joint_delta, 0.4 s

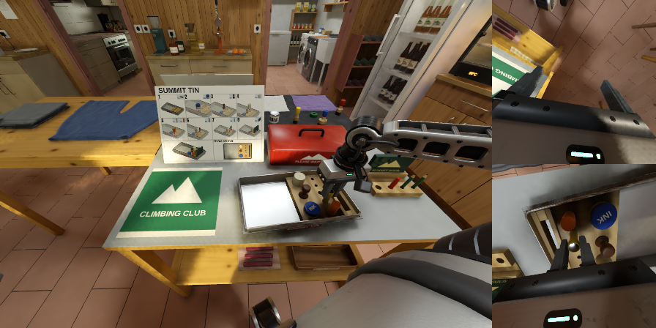R joints 97 96 -111 127 -100 79 -132, 288 -389 70, 0 0 -100, 28 96 0, 21. L joints 132 84 -123 127 -81 95 -138, 320 340 188, 0 0 -100, 0 100 0, 110. Torso joints 392. Base. Head -24 43. Camera 116 -34 471, 67 -30 -68, -41 -91 0

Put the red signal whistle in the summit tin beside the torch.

R505504509503507512498509 B500500500
